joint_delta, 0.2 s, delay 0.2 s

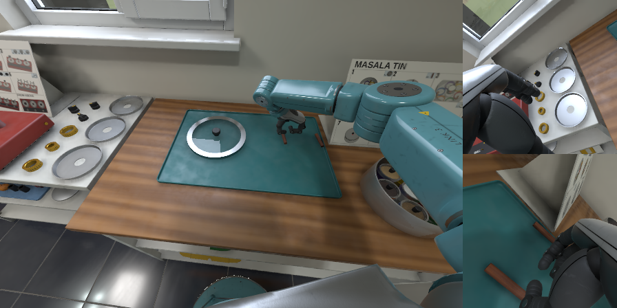R joints 94 27 -101 64 64 -106 139, 587 -326 42, -1 -6 -100, -18 -98 6, 9, tips 18 30 107, 18 64 108, 6 43 74. L joints 35 105 18 112 106 -89 26, 387 416 398, 0 0 -100, -100 0 0, 96, tips 15 12 123, 21 -106 124, 4 -106 125. Torso joints 245. Base. Head -11 50. Camera 169 -15 494, 62 -13 -77, -20 -98 0

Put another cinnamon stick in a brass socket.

R497494503494498505503499t500499500i500500500m500500500 L500499500500500500500500 B500500500
